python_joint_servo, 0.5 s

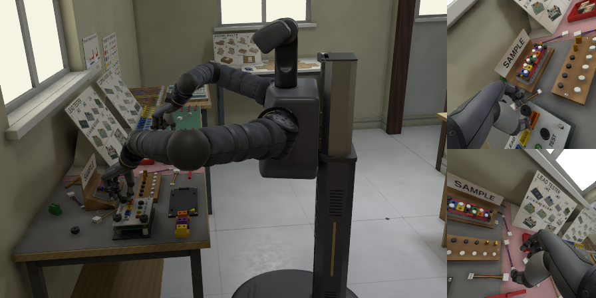R joints 103 30 -87 119 -112 100 -81, 486 -76 163, 0 0 -100, 97 -25 0, 29, tips 15 16 124, 15 78 125, 6 43 74, -10 40 66, -22 39 60. L joints 113 59 -119 115 -110 48 -134, 536 226 70, 0 0 -100, -95 33 0, 30, tips 14 -23 124, 24 -68 126, 6 -69 125, -10 -41 63, -21 -39 60. Torso joints 533. Base. Camera 10 1351 659, 17 -92 -35, -99 -17 -4
right.servo_j([1.798, 0.526, -1.523, 2.071, -1.955, 1.753, -1.406])
right.gripper.move(0.029)
right.move_thumb(0.015, 0.016, 0.124)
right.move_index(0.015, 0.078, 0.125)
right.move_middle(0.006, 0.043, 0.074)
right.move_ring(-0.010, 0.040, 0.066)
right.move_little(-0.022, 0.039, 0.060)
left.servo_j([1.975, 1.038, -2.085, 2.016, -1.916, 0.838, -2.339])
left.gripper.move(0.030)
left.move_thumb(0.014, -0.023, 0.124)
left.move_index(0.024, -0.068, 0.126)
left.move_middle(0.006, -0.069, 0.125)
left.move_ring(-0.010, -0.041, 0.063)
left.move_little(-0.021, -0.039, 0.060)
torso.move(0.533)
base.move(0.000, 0.000, 0.000)

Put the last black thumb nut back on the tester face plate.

right.servo_j([1.797, 0.525, -1.524, 2.069, -1.957, 1.752, -1.407])
right.move_index(0.015, 0.077, 0.125)
right.move_middle(0.006, 0.043, 0.073)
right.move_ring(-0.010, 0.041, 0.065)
right.move_little(-0.021, 0.039, 0.060)
left.servo_j([2.039, 0.992, -2.084, 1.945, -1.946, 1.008, -2.060])
left.gripper.move(0.029)
left.move_thumb(0.015, -0.025, 0.125)
left.move_ring(-0.010, -0.041, 0.066)
